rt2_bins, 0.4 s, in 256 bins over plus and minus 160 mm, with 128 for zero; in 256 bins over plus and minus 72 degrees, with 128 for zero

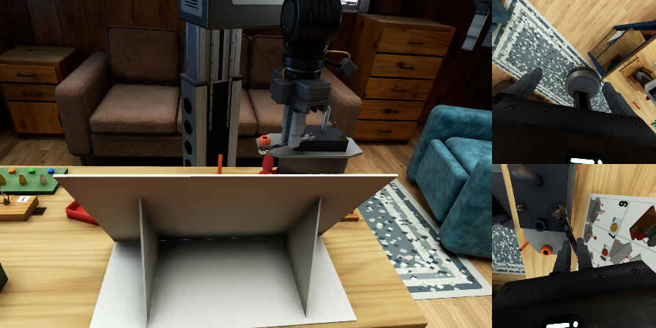R 542 -245 211, 2 0 -100, 98 -18 2, 13. L 611 280 367, 0 0 -100, 0 -100 0, 110. Base. Camera 899 -651 484, -64 55 -54, 60 79 8

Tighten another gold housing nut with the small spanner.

0 134 126 128 128 127 142 254 128 128 128 128 128 128 0 128 128 128
